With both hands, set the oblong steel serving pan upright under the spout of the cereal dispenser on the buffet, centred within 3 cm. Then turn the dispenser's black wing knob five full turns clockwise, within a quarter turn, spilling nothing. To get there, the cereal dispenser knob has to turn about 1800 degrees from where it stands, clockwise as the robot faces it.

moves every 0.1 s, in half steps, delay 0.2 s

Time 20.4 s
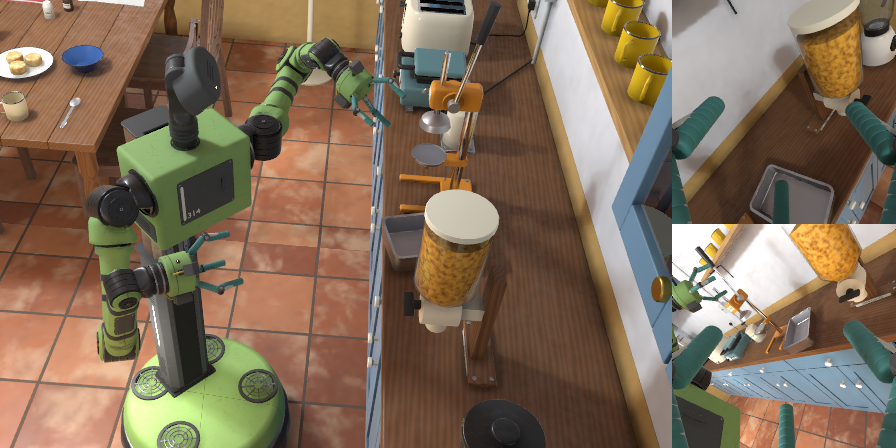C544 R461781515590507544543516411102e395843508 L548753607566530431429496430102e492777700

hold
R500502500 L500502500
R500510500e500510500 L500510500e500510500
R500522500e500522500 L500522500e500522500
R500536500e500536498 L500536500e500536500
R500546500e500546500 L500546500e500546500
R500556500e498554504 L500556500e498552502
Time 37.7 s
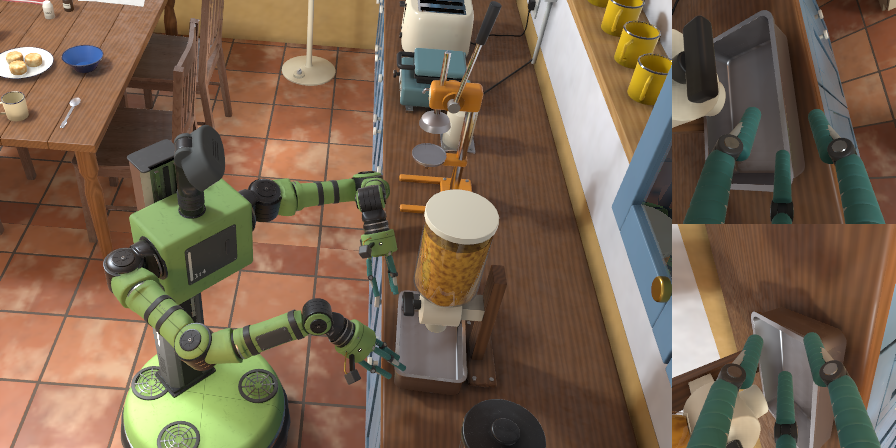C544 R551847497579560488441569458040e440838501 L551843551525571435403520485046e546842645

R469472454 L477478475487464476500
R480482467 L479482473486464478506
R490492485 L483484472486464478500e499472419
L487486470487464476505e495458423
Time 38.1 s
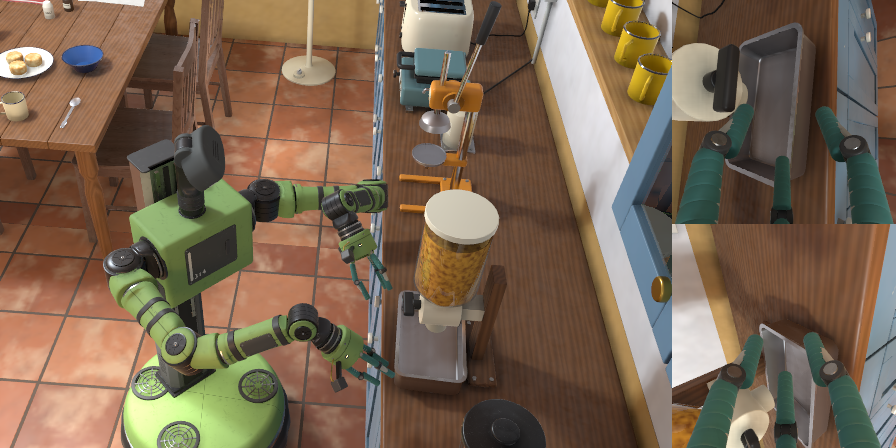C544 R543841487579560488441569458040e435836496 L546838546550561438413532462060e548839633

L491488471487464476500e490450428
L493492473487464476506e486448430
L497494473485466476500e481442437
L501496474485466474506e472416444
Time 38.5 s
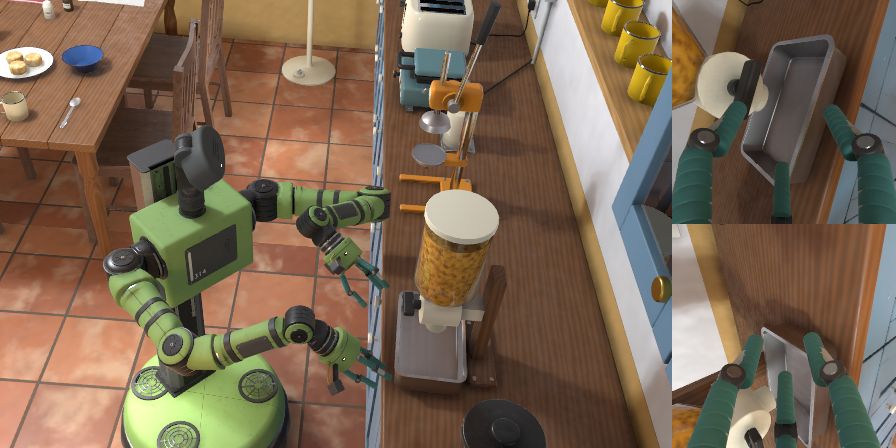C544 R542839485579560488441569458040e434835496 L543835540573545449433540438074e546831615

L505498474485466474500e460396447
L508496479485466474500e446382447
L512498483485468474500e436392444
L516498486485468474500e426406439
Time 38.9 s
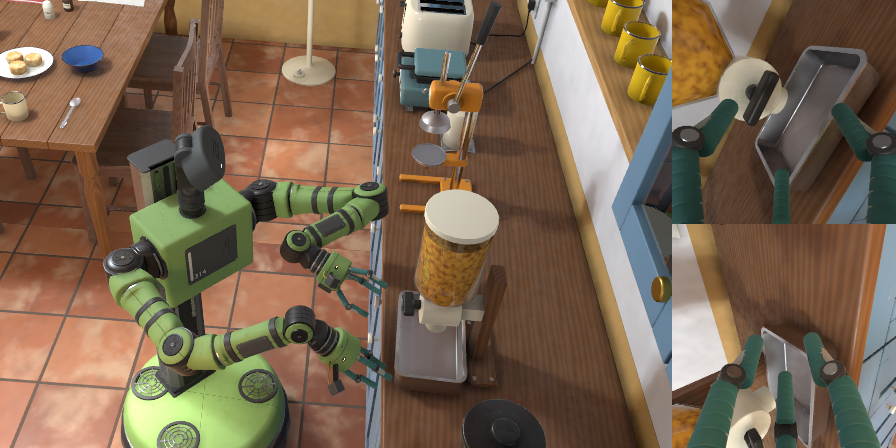C544 R542840485579560488441569458040e434835496 L543834535589527464455542421084e540814605

L517500490485466474500e421424433
L519498494487468476503e425444437
L516498498488474481500e439462449
L510500499491482489500e460480465
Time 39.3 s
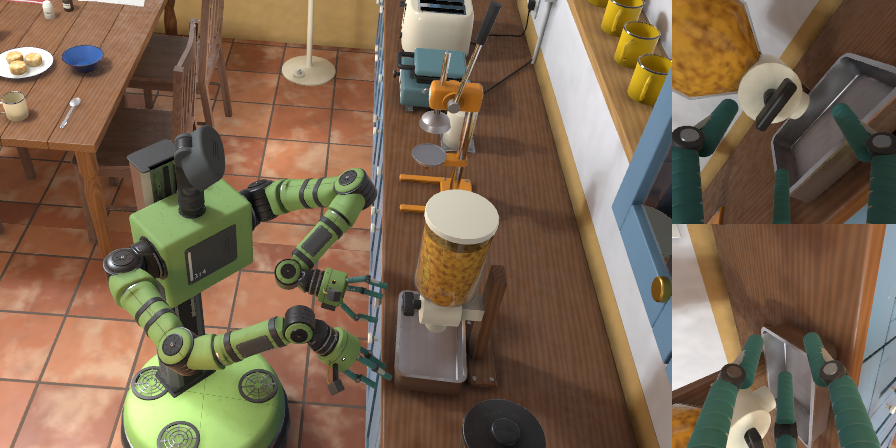C544 R542840485579560488441569458040e434835496 L546834533597510479477540411084e530801596

L506500501496492496500
hold
hold
hold
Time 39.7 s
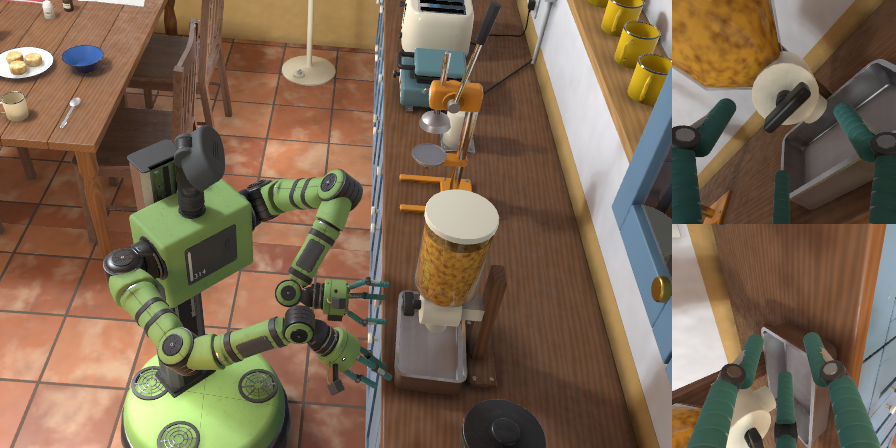C544 R542840485579560488441569458040e434835496 L548833533600500492493536407087e521796589

L498500500500500500500
hold
hold
hold
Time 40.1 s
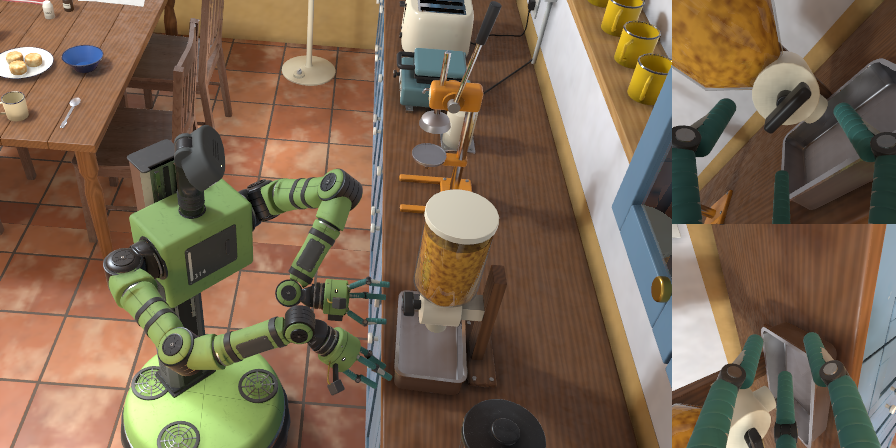C544 R542840485579560488441569458040e434835496 L548833533600500492492536407087e521796589

L500500500470500503500e500500500
L500500500439500505500e500500500
L500500500409500508500e500500500
L500500500398500509500e498500498
L500500500400500509500e498500500
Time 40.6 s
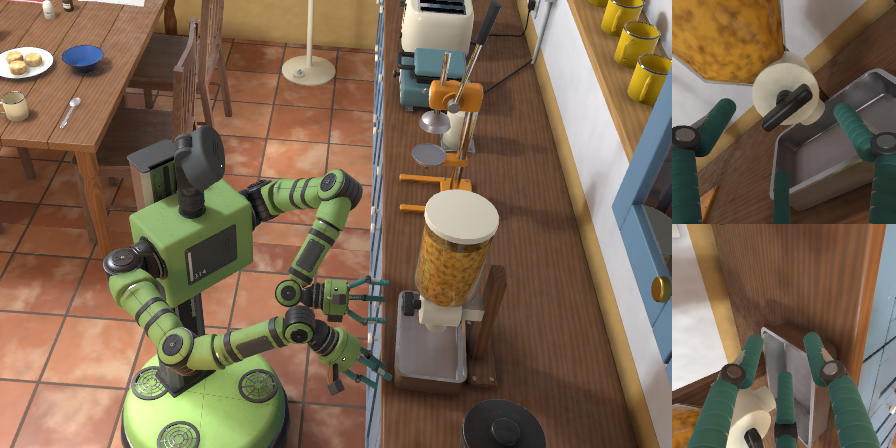C544 R542840485579560488441569458040e434835496 L548833533600500492492514401087e521796589

L506500501413500508500e500500500
L530500497443500506500
L559498493
L573500492
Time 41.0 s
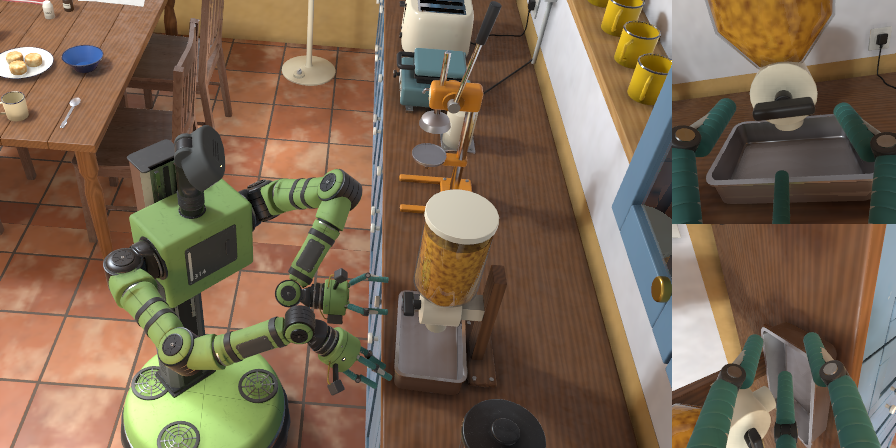C544 R542840485579560488441569458040e434835496 L548833533600500492493460409087e521796589

L567500494
L543500497
L518500498
hold
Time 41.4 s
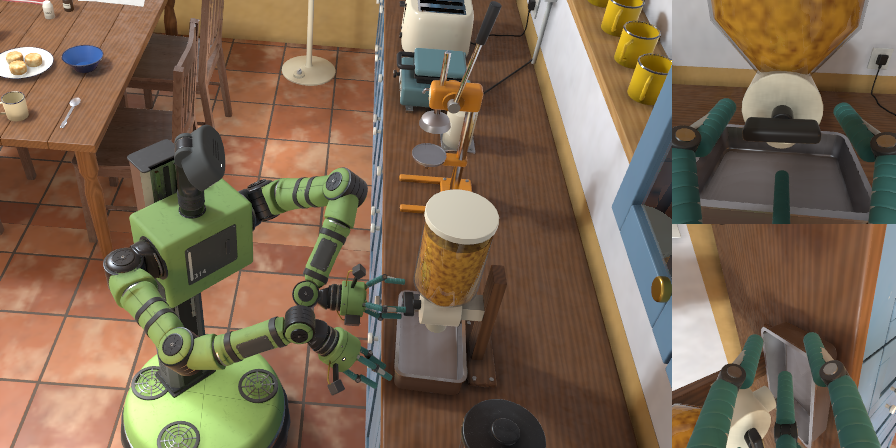C544 R542840485579560488441569458040e434835496 L560833532600500492493450414087e525797592

L498500500500500500460
L500500500500500500460
L500500500500500500460
L500500500500500500460
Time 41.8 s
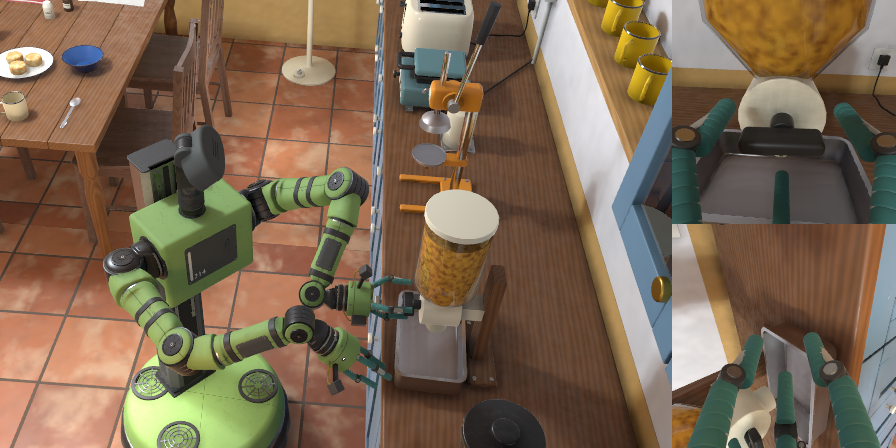C544 R542840485579560488441569458040e434835496 L562833532600500492493450414086e525798593

L500500500500500500460
L500498500500500498470
hold
hold
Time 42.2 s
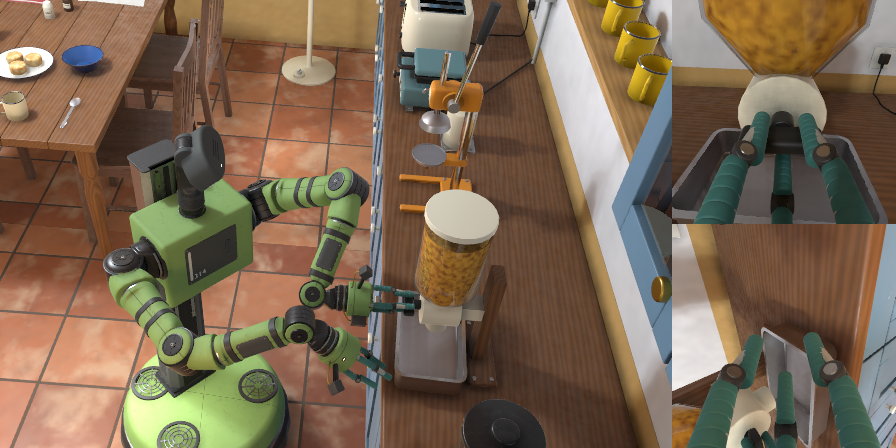C544 R542840485579560488441569458040e434835496 L562833532600501492493450414029e525798593

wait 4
L500494500
hold
hold
L500496500514500498500
L500496498530500497500e484486496
L500498498541500495500
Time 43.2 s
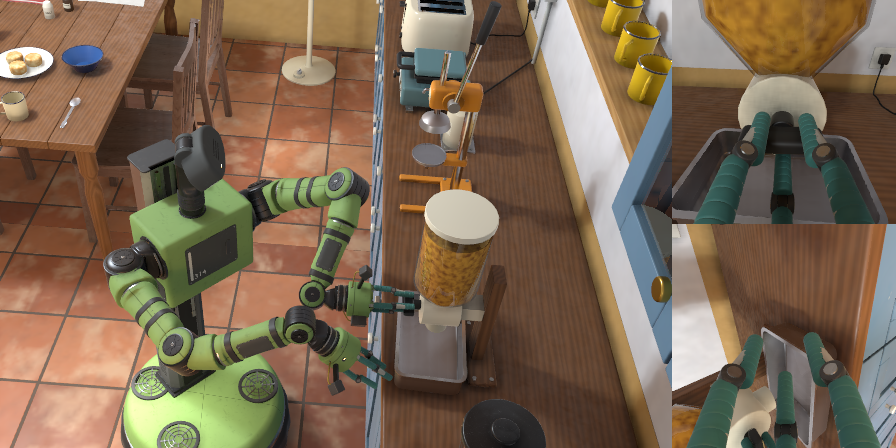C544 R542840485579560488441569458040e434835496 L562833531600500492493452413029e525798593

L500498498547500495500
L500500498561500495500
L500500498579500493500
L500500496600500491500
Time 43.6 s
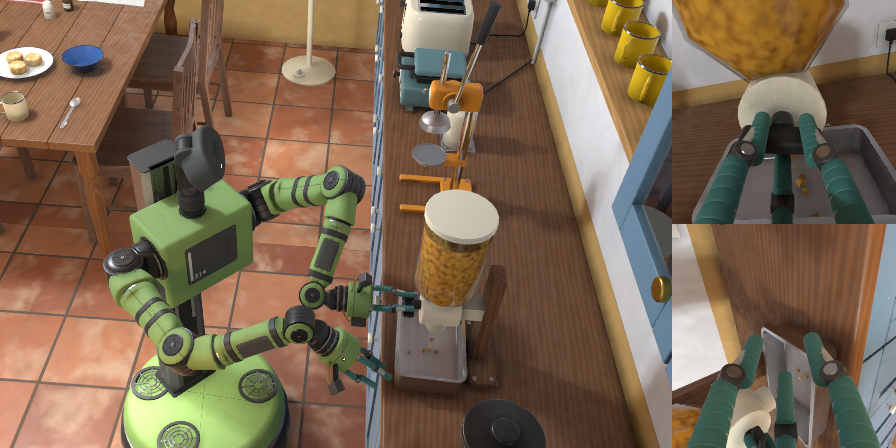C544 R542840485579560488441569458040e434835496 L562834531600500492493474404029e523796592

L500500496614500489500
L500502498622500490500e471480489
L500502498624500488500e479486492
L500502498624500488500e491494495
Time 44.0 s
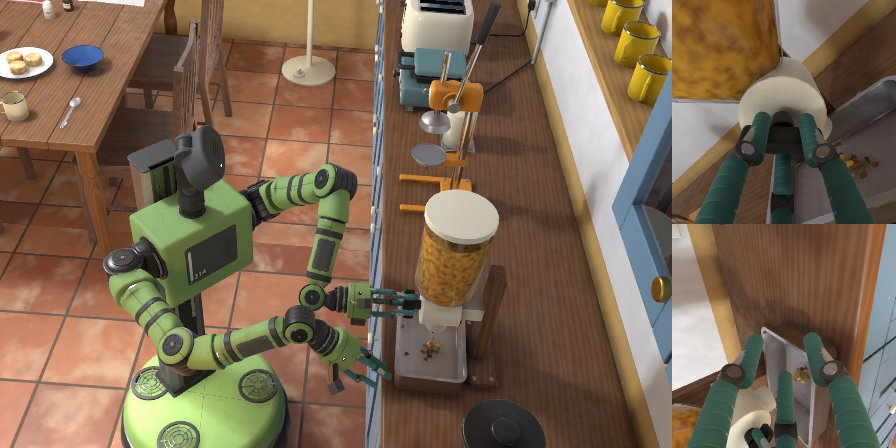C544 R542840485579560488441569458040e434835496 L562834531600500492493537407028e518792590

L500502498626500490500e500502498
L500500498626500490500e500500500
L500500500624500490500e500500500
L500500500624500490500e504500502
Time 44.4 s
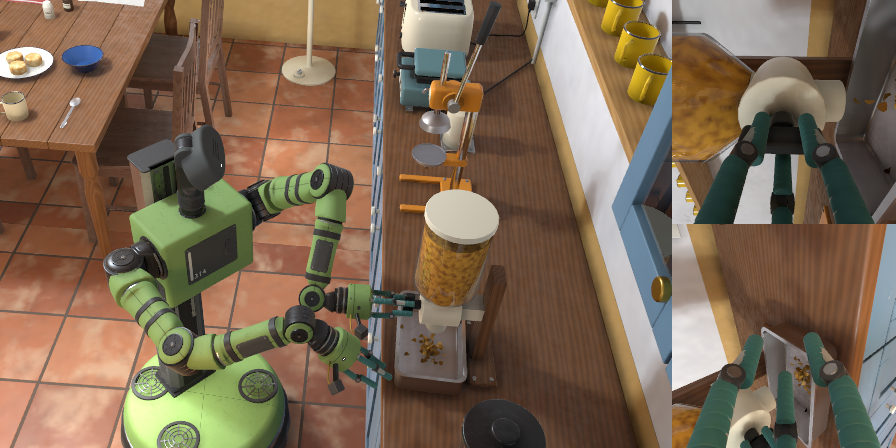C544 R542840486579560488441569458040e434835496 L562835531600500493498596471028e515791589

L500500500624500490500e500498502
L500500500626500490500e500498502
L500500500626500490500e502500504
L500498500626500490500e500498504
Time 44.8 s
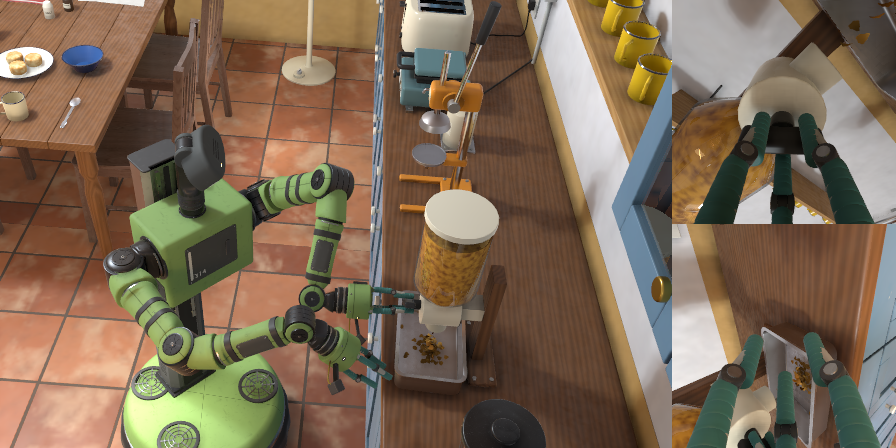C544 R542840486579560488441569458040e434835496 L562835532600500492503592538028e515791589

L500498500624500490500e500496504
L500498500624500490500e502498504
L500498500624500490500e500496502
L500498500626500490500e500496502
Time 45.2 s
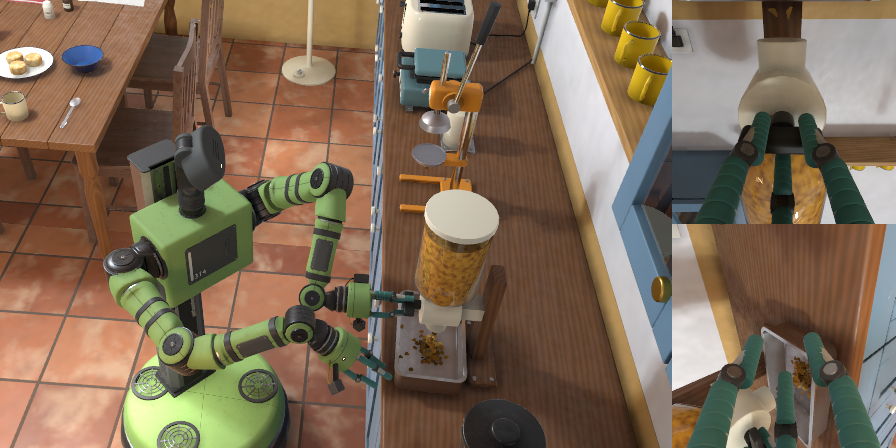C544 R542839486579560488441569458040e434835496 L562835532600500492507537593028e515790589

L500498500626500490500e502498504
L500496498626500490500e506502505
L500496498624500490500e500498504
L500496498624500490500e500498502
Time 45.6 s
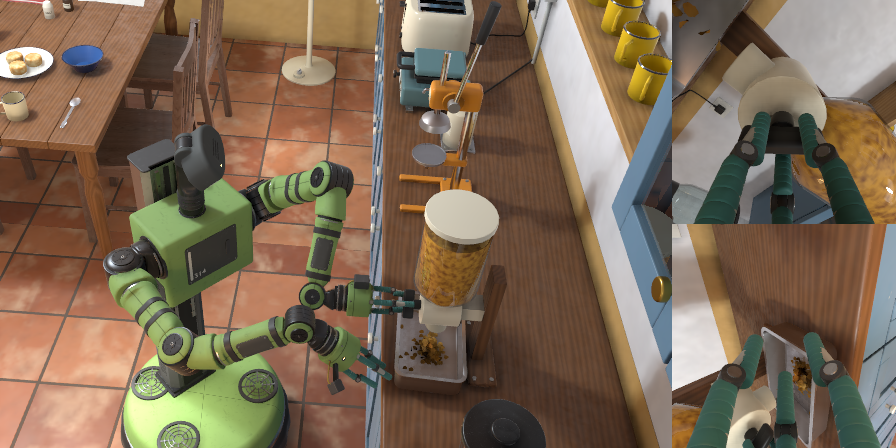C544 R542840485579560488441569458040e434835496 L562834533600500492507460591028e515790590

L500496498624498490500e502500502
L500498498614498491500e500500500
L500498498597498493500
L500498498563498495500
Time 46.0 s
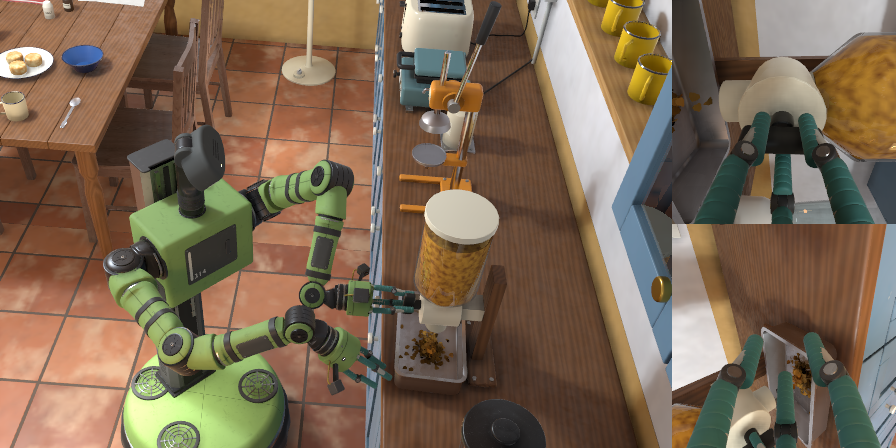C544 R542840485579560488441569458040e434835496 L562834533600500492502404528028e515789590

hold
hold
hold
hold
